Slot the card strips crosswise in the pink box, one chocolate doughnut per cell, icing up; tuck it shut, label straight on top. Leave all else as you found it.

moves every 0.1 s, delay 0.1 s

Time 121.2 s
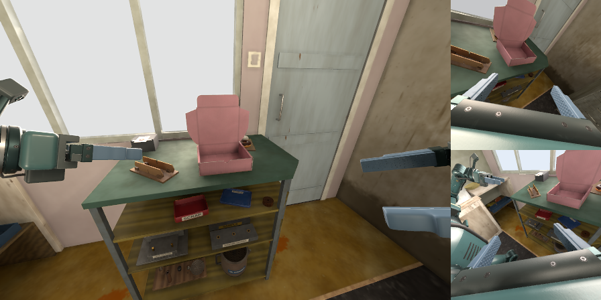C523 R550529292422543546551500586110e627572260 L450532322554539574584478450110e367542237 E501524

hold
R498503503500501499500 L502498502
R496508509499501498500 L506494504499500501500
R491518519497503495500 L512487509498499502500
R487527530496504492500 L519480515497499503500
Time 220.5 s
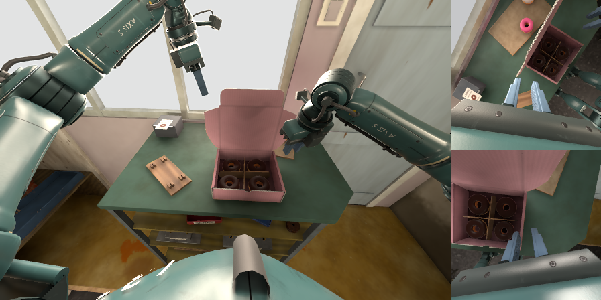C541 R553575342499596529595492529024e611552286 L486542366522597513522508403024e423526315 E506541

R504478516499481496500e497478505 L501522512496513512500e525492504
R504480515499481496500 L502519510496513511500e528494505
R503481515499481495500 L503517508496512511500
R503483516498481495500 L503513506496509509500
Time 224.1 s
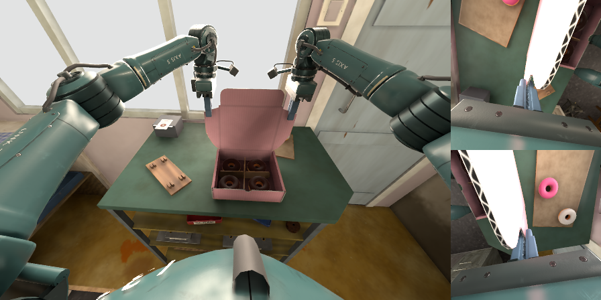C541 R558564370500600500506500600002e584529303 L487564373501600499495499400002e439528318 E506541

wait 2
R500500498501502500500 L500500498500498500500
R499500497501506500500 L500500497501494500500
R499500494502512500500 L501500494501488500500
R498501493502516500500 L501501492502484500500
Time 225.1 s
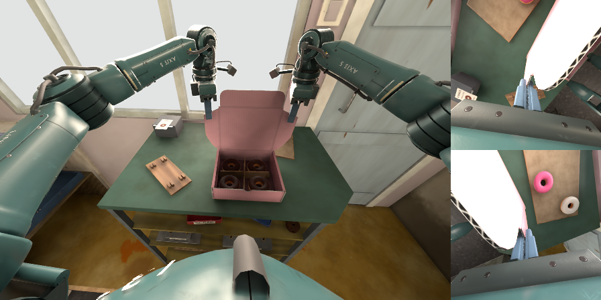C541 R557564366500600505537495593002e592531300 L487564368501600505527504404002e432529318 E506541

R496502491503520502500 L503501490503480498500
R495502491503520502500 L503502490503480498500
R495502491503520502500 L503502490503480498500
R495502492504520502500 L504502491503481497500
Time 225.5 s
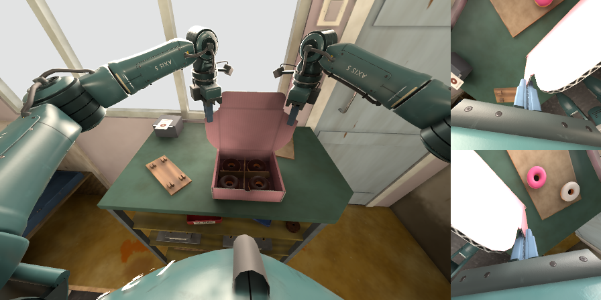C541 R556565362500600509559493581002e595532298 L488565364501600509549507413002e429530317 E506541

R494503491504520502500 L504502491503481497500
R494503491504520503500 L504502491503480497500
R494503491504519503500 L504502491504480496500
R494503492505519503500 L504503491504481496500
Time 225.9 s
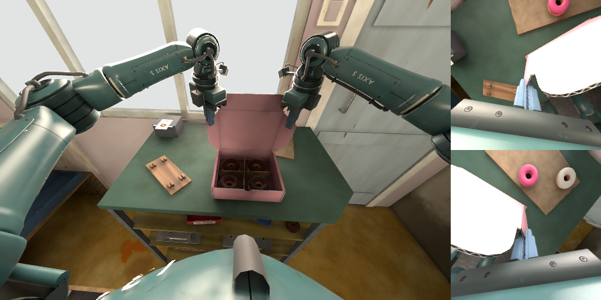C541 R554565358500599515581491558002e600534295 L490566360501599515574509433002e425531316 E506541

R494504491505519503500 L505503491504481496500
R494504491505519504500 L505503491504481496500
R494504491506519504500 L505503491505481495500
R494504491506518504500 L505504491505481495500
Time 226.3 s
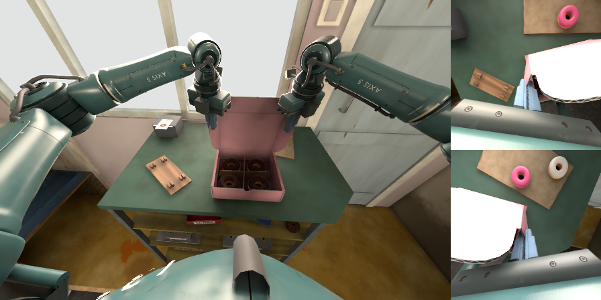C541 R552567355500598521593492536002e603535294 L491567356502598521588508453002e423532316 E506541

R494505491506518504500 L505504490505481495500
R494505491507518505500 L505504490506482495500
R494507489509518505500 L505506488507483494500
R495509487511516504500 L504508486510484494500
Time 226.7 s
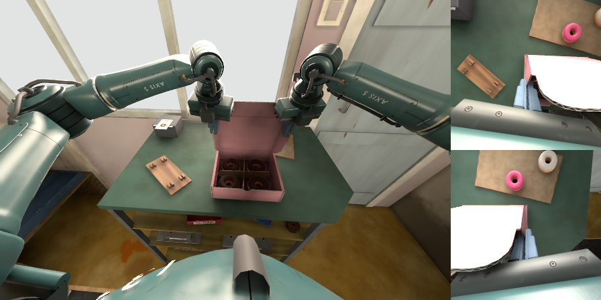C541 R550569351501595531600497508002e607538291 L493569352502595531598504481002e421534315 E506541

R496512484514512503500 L503511484513487495500
R497515482516509502500 L502513482515491496500
R498518481518504501500 L500516481517496497500
R499519482519501499500 L498519481518499499500
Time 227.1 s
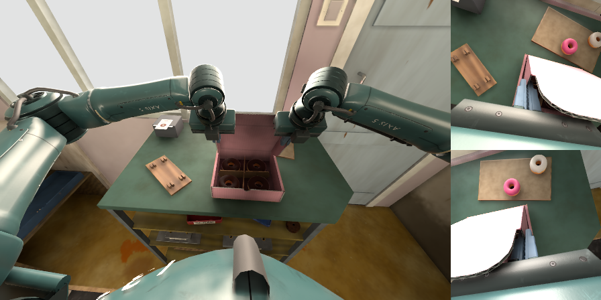C541 R548574344502587550600502492002e613543285 L494574345503586550600498497002e418537314 E506541

R500520483518498497500 L498520483518502501500
R500520485517497497500 L498519485516503502500
R500516488513498497500 L498515489512502502500
R500511492508499498500 L499510492508501501500
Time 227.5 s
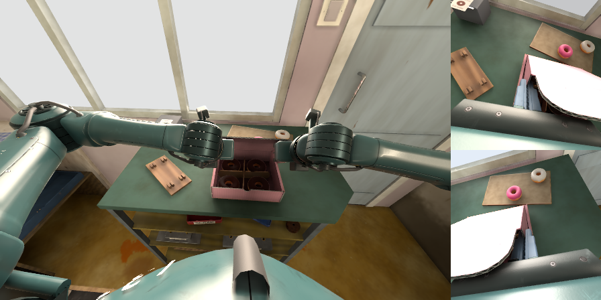C541 R548581338504572569600500494002e617548281 L494581339504572569600500494002e417541314 E506541

R500505497504499499500
R500502499
hold
L500500500
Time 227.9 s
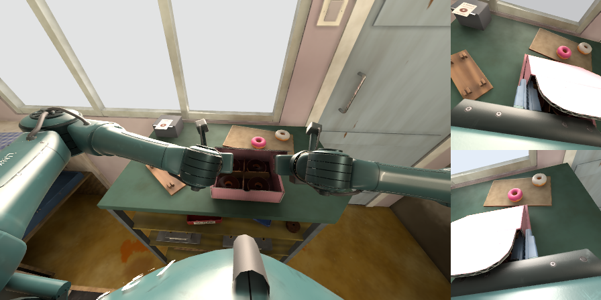C541 R548584336504567574600498496002e618551279 L493584337505566575600501493002e418543314 E506541

L500500500499500500514
hold
hold
hold
L500499499
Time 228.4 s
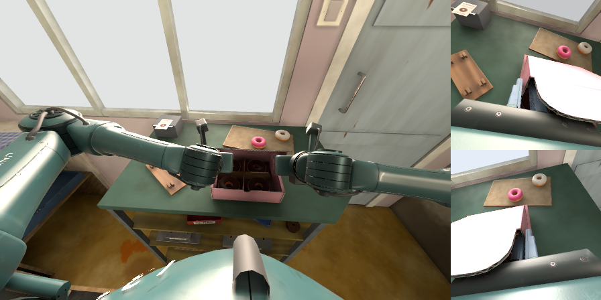C541 R548584336504567574600498496002e618551279 L493584337505567574600501493016e418543314 E506541

L500495494
L499490488e505490501
Re501500499 L498485484e504482502
L495484483e501477500
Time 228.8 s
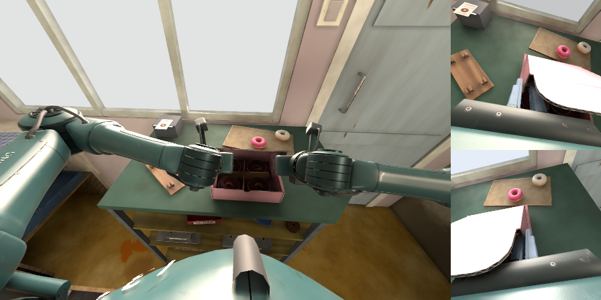C541 R548584336504567574600498496002e618551279 L493581334505567574600501493016e419539315 E506541

L485489488e488482495
L476495495e476492489
L477497500499502501500
L485498500498504502500
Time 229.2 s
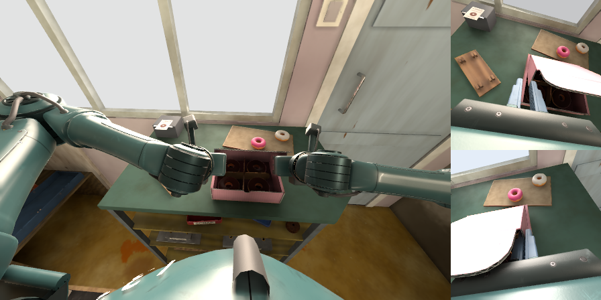C541 R548584336504567574600498496002e618551279 L486577329505567574600501493016e411535311 E506541

L498495499496509504500
L508493498494513505500
L513492498493515506500
L513491498493516506500
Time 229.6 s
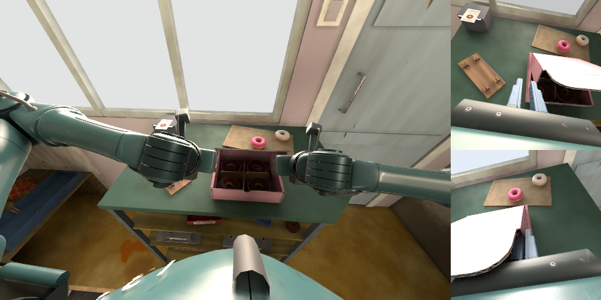C541 R548584336504567574600498496002e618551279 L486575329511572568597506478016e407532309 E506541

L513491497493518505500e495498497
L512490498493518504540
L511491498494518503540
L510490499494518503540
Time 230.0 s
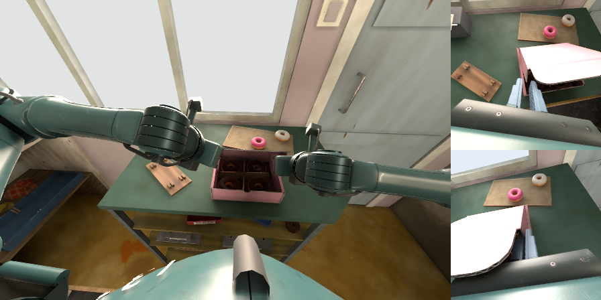C541 R548584336504567574600498496002e618551279 L491572328520579558590509457017e406531308 E506541

L510491499494519502540
L511491499494519502540
L511492499495519502540
L511492499495519501540
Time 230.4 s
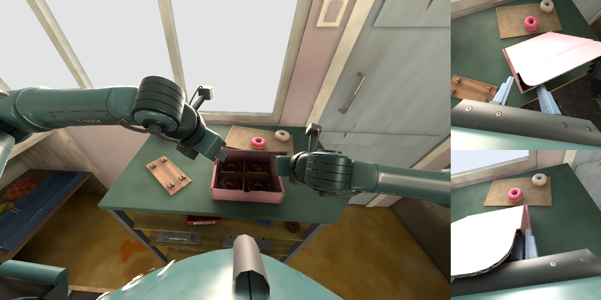C541 R548584336504567574600498496002e618551279 L495568327531584544575507434053e403530306 E506541

L512493500495519500540
L513494500494519500533
L514495500494519500500
L515496500495519500500
